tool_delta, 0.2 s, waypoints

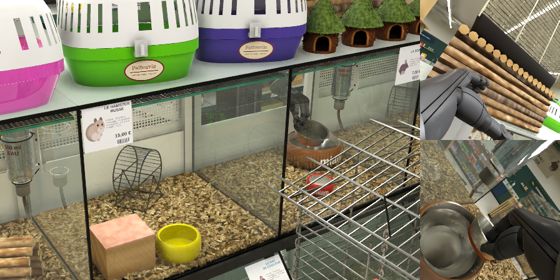R 285 669 1681, 11 96 -26, 79 -24 -56, 0, tips 14 34 104, 17 44 106, 3 43 104, -11 44 102, -23 40 92. L 303 314 1940, -63 6 -77, -69 42 60, 81, tips 13 10 103, 18 -89 104, 3 -90 105, -11 -90 102, -24 -88 86. Camera 797, 0 40 92, 100 -1 0

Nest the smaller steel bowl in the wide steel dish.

R532492495505505491500t501524488i499482492m500497498r500496499 L500500500500500500500
